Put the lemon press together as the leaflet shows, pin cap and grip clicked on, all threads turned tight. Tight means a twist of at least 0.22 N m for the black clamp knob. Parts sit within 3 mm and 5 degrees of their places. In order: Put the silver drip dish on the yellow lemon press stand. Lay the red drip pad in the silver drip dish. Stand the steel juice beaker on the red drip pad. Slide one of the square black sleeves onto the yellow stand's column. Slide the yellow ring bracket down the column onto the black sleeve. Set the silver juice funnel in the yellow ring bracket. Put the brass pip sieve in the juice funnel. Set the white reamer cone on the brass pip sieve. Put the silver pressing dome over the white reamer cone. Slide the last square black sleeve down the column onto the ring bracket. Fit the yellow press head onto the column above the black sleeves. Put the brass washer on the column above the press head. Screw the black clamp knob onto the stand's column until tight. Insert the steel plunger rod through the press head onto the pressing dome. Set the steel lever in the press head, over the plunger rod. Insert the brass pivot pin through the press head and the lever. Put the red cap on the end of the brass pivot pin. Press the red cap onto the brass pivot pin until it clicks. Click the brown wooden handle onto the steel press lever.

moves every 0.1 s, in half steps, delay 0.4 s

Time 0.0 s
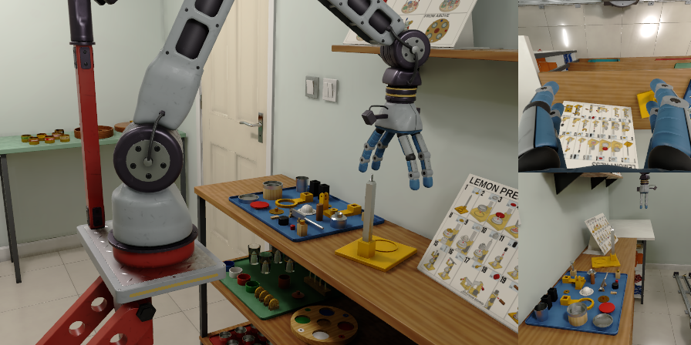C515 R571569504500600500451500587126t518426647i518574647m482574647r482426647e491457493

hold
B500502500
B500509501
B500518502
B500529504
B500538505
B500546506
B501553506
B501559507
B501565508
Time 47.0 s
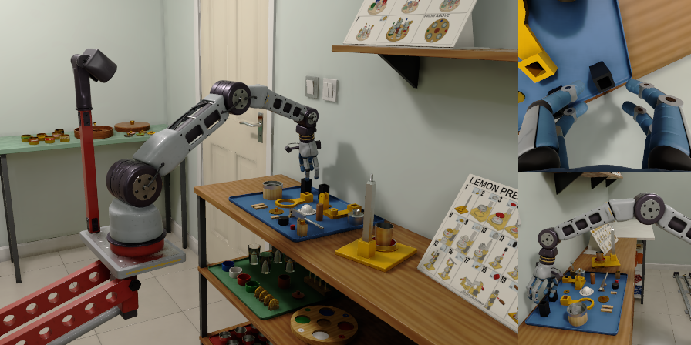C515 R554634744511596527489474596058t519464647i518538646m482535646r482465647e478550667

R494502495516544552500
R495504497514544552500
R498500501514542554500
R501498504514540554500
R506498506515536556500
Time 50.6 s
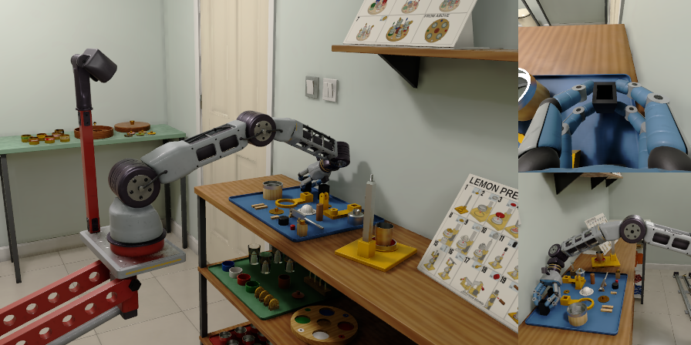C515 R552643745462562569587500548025t519480646i518521646m482521646r482479646e498573658

R520440379494522502500
R521444370494524502500
R523448370494526502500
R522448368494528500500
R522448368496528499500
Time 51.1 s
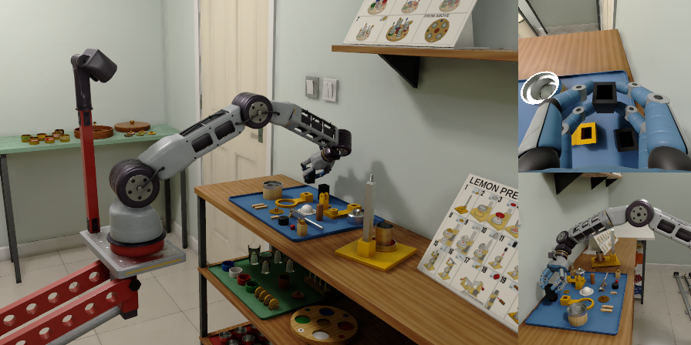C515 R555630730469563571592502539025t519480646i518521646m482521646r482480646e495557650

R521448368496528499500
R523450370498528499500
R521450370498528499500
R523450370498528499500
R523448370499530496500
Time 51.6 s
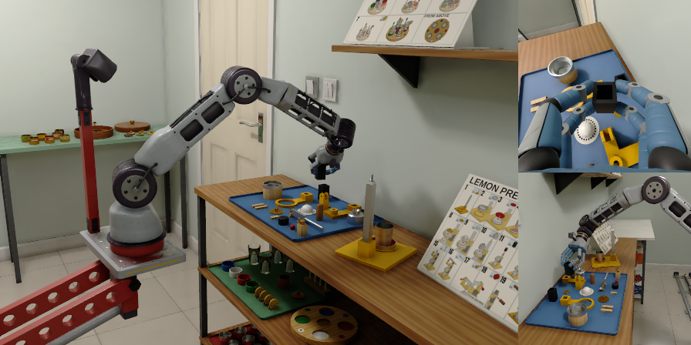C515 R560616697486566574599503516025t519480646i518521646m482521646r482480646e488536630

R523450370499530496500
R521450370499530496500
R523450370499530496500
R523450370500530494500
R523450370502530493500
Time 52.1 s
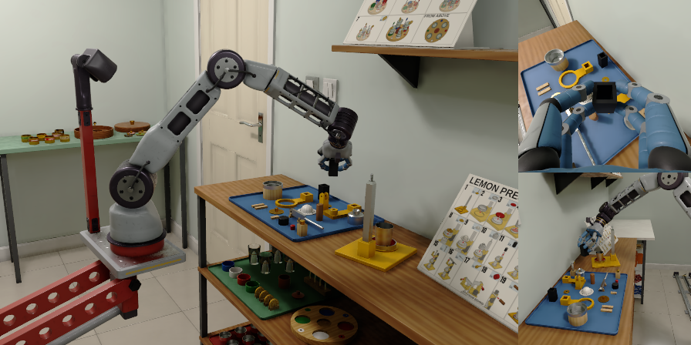C515 R566605668504567574600501493025t519480646i518521646m482521646r482480646e478523614

R521450370503532495500
R521450370503532495500
R521452370503532495500
R522458372503532495500
R520462373503532497500
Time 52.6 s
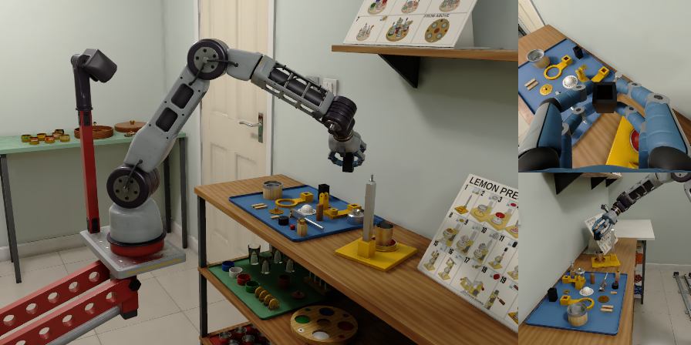C515 R572592635527565571594497467025t519480646i518521646m482521646r482480646e468516601

R518474386504530499500
R512492409506528505500
R507502441506520506500
R502502472
hold
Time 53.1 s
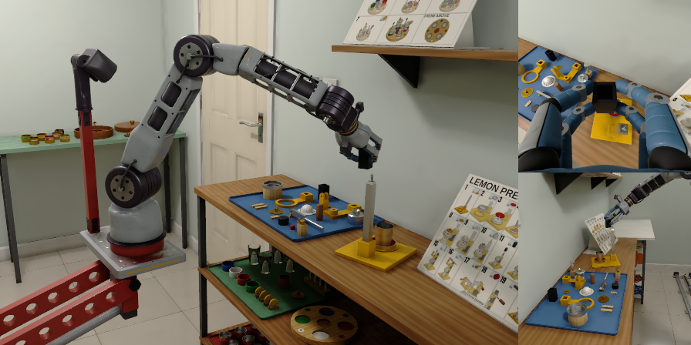C515 R577580599549562561580495440025t519480646i518521646m482521646r482480646e461514591

hold
hold
hold
R502522501
R502542501498500501500
R502550501
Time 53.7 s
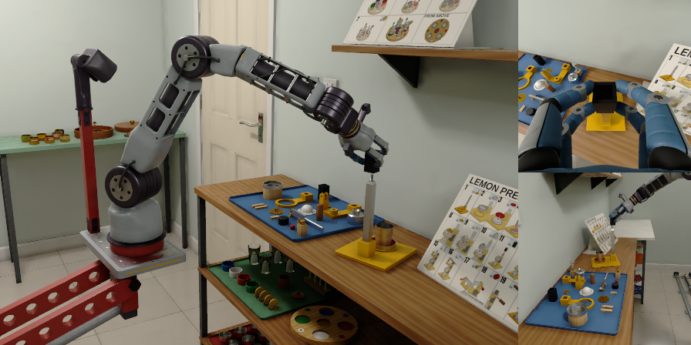C515 R579580588554561557573500432025t519480646i518521646m482521646r482480646e461514587

R500542500
R500546500
R500552500
R500564500
R500570500
R500574500
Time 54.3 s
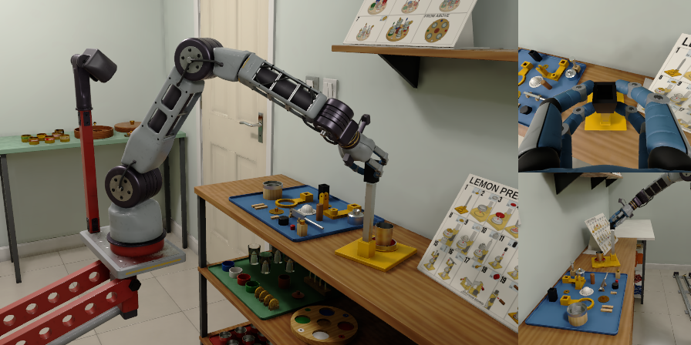C515 R579588588554562557573499432025t519480646i518521646m482521646r482480646e463516586

R500574500
R500576500
R500576500
R500574500
R500574500
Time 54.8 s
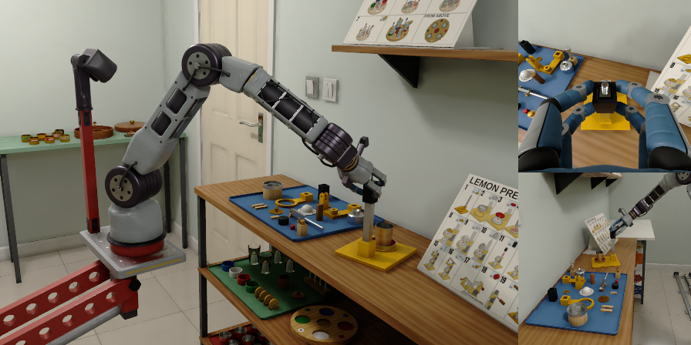C515 R579604588554562557573499432025t519480646i518521646m482521646r482480646e469519584

R498564501
R500554500
R500536500
R500522500
R500508500
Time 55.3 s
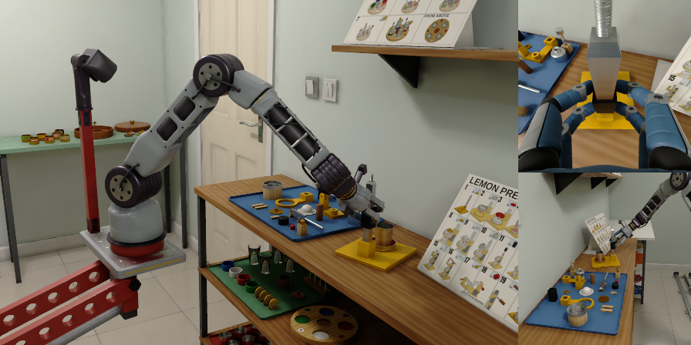C515 R579623588554562557573499432025t519480646i518521646m482521646r482480646e476526581

hold
R500500500
hold
hold
R500500500501500502500t500508497i500488496m500488496r500512496
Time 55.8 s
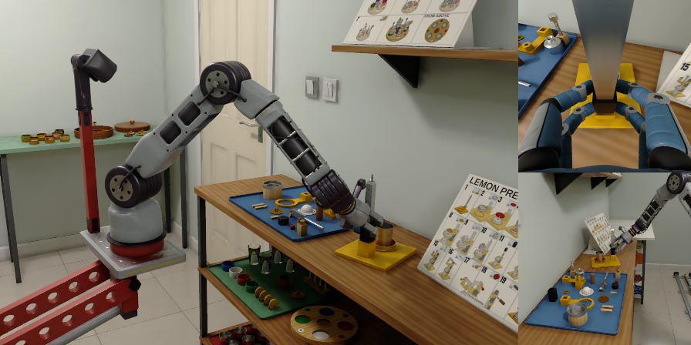C515 R579632588554562557573499432025t519480646i518521646m482521646r482480646e480530579

Rt500501500i500499500m500499500r500501500
Rt500499500i500501500m500501500r500499500
hold
Rt500499500i500501500m500500499r500499500
Rm500501500
R498496499t500495500i500504500m500504500r500495500
R494492494t500495500i500505500m500505500
R488486487i500503500
R485484484t500498500m500502500
R488486487
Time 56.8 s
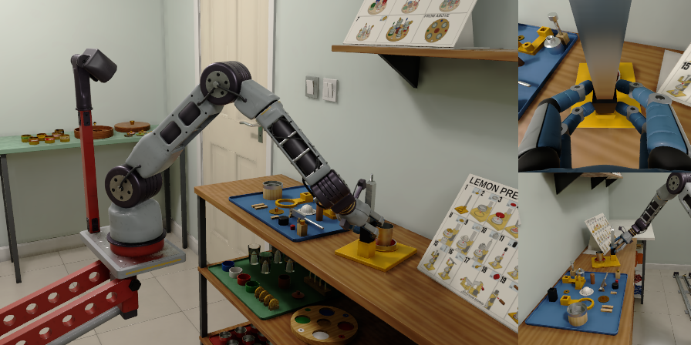C515 R579632588553562557573500432030t519478646i518524646m482523646r482477647e480530579

hold
hold
hold
R487494491492512500500t500496500i500504500m500504500r500496500
R471486486482524501500t500493500i500507500m500507500r500493500
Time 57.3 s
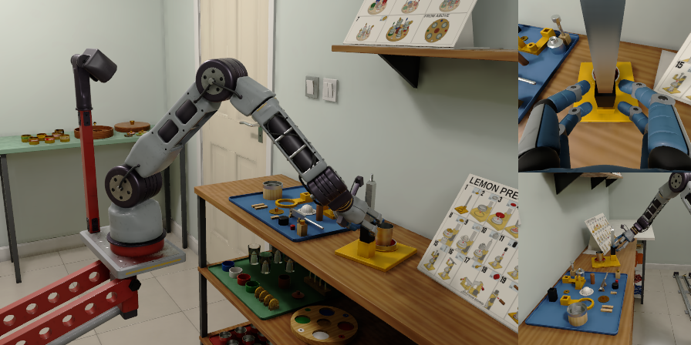C515 R576628586553562557573500432040t519472646i518528646m482528646r482472647e477528579

R449480490472528504500
R440488504469524507500r500496500
R434492531465510509500i500502500
R439496554462494507500
R453498573461474502500
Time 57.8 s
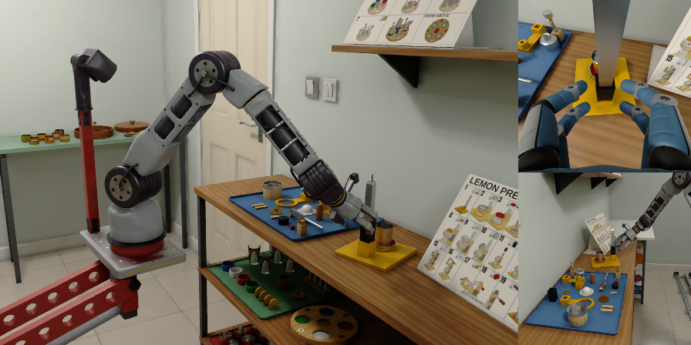C515 R572627584558567547566495425049t519467646i518532647m482532646r482468647e473523581

R469502578461460497500
R483504582463450497500
R489502587463446495500
R494502590465442494500
R494502592466442492500
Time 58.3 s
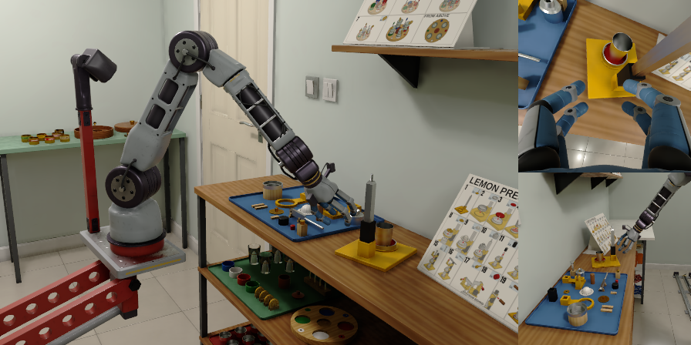C515 R559625594555579525569474432053t519465646i518535646m482534646r482466647e458511594

R498502590466442492500
R497502593467442489500
R498502595469440488500
R496502595470440490500
R498502597469442488500
